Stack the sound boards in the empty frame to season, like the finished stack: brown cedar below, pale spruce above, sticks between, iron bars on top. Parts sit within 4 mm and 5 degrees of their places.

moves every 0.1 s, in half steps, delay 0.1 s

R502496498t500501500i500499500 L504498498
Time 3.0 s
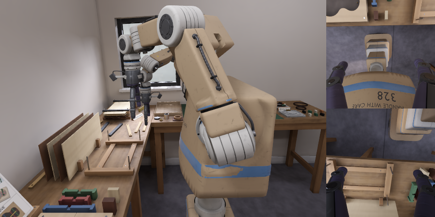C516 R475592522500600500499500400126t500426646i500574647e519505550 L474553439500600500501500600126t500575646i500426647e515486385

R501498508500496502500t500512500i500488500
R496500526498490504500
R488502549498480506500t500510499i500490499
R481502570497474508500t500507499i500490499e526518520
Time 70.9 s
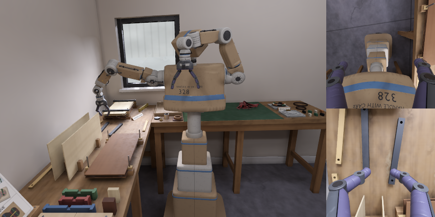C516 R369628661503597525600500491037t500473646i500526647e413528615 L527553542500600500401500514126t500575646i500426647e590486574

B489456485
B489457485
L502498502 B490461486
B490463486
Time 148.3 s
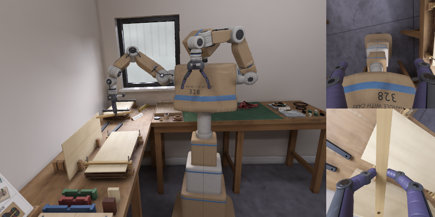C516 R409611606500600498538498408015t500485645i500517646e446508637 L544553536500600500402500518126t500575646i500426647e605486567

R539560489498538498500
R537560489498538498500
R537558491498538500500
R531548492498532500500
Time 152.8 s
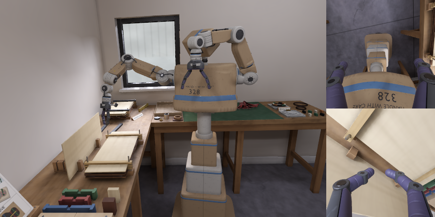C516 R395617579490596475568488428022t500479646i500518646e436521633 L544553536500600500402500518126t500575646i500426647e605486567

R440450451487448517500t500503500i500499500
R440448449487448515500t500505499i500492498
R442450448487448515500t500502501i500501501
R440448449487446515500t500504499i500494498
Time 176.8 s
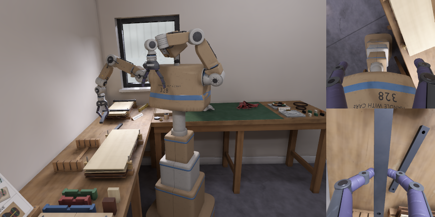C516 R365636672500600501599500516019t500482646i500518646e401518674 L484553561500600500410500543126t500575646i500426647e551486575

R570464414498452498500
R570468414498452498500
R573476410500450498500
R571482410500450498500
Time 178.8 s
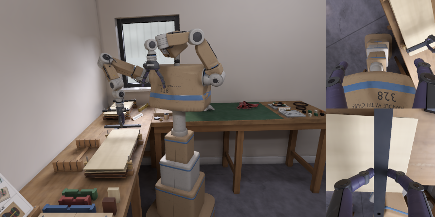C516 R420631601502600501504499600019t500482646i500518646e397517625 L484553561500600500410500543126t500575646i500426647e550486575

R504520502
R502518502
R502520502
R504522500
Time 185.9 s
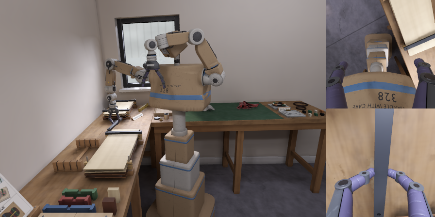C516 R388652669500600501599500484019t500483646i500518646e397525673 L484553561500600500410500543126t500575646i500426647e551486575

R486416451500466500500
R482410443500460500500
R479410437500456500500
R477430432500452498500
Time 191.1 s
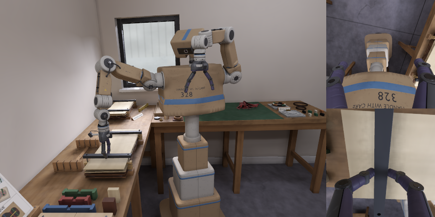C516 R417639506499600500504500600019t500482646i500518646e423519536 L547553521500600500402500481126t500575646i500426647e593485572

R502520502
R502512504
hold
hold
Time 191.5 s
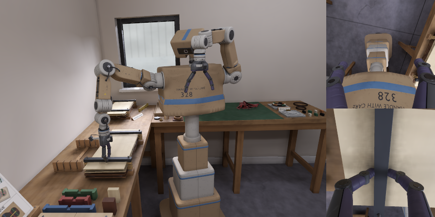C516 R417644506499600500504500600019t500482646i500518646e422524534 L547553521500600500402500481126t500575646i500426647e593485572

hold
R502496502t500520491i500469484
Rt500507497i500489496
Rt500499500i500501500
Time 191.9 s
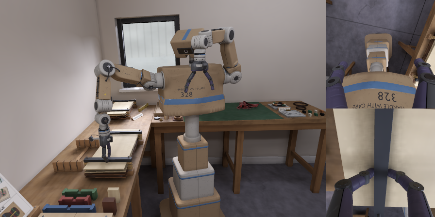C516 R417644506499600500504500600020t500482646i500518646e422524534 L547553521500600500402500481126t500575646i500426647e593485572

Rt500497500i500503500
Rt500496500i500505500
Rt500492500i500508500
Rt500494500i500506500
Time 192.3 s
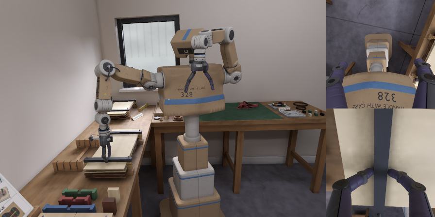C516 R417644506499600500504500600028t500477646i500522646e422524534 L547553521500600500402500481126t500575646i500426647e592486572

hold
R502494504i500501500
R502480504
R502460504t500499500i500501500
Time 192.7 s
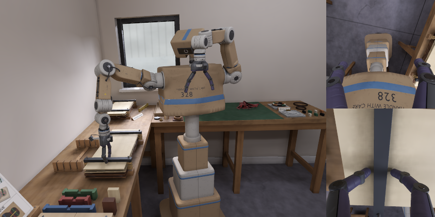C516 R418643506499600500504500600038t500473646i500527647e422524534 L547553521500600500402500481126t500575646i500426647e592486572

R506442502
R514428503t500495500i500505500
R526420502
R536418501t500495500i500505500e533438515
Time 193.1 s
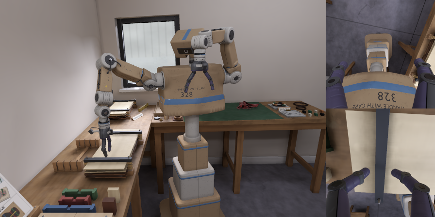C516 R419631506499600500504500600044t500469646i500530647e424515538 L547553521500600500402500481126t500575646i500426647e592486572

R542420501t500495500i500505500e532444520
R544426501t500495500i500506500e516460529
R536442501t500496500e500482530
R526458502e494494523
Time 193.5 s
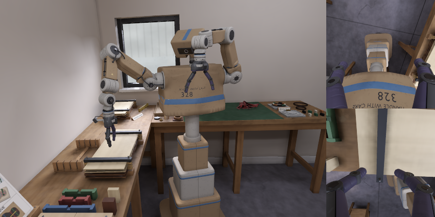C516 R428616506499600500504501600056t500463646i500536647e429503543 L547553521500600500402500481126t500575646i500426647e592486572

R516478503e495500508
Rt500499500
R502496502
hold
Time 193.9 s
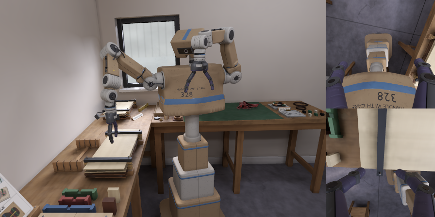C516 R430612506499600500504500600059t500462646i500537647e429502547 L547553521500600500402500481126t500575646i500426647e592486572

hold
hold
hold
hold
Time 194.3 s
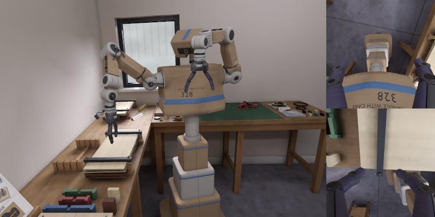C516 R430612506499600500504500600059t500461646i500537647e429502547 L547553521500600500402500481126t500575646i500426647e592486572

hold
hold
hold
hold
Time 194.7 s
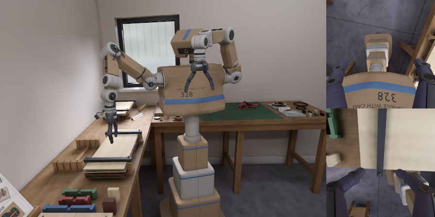C516 R430612506499600500504500600060t500461646i500537647e429502547 L547553521500600500402500481126t500575646i500426647e592486572

done
